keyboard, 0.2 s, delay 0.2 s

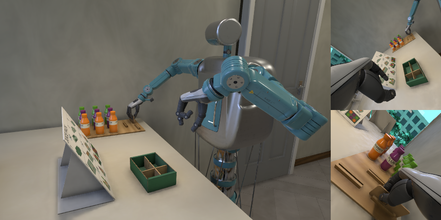R -220 507 1586, -8 100 -3, -91 -8 -40, 0, tips 15 40 124, 21 54 125, 4 54 125. L 73 237 682, -15 98 13, 76 20 -62, 17, tips 15 -24 124, 15 -70 125, 6 -43 74. Base. Camera 1408, 1 27 96, 100 -2 0

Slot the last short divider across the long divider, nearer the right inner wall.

R> d3 r12 s9 q1
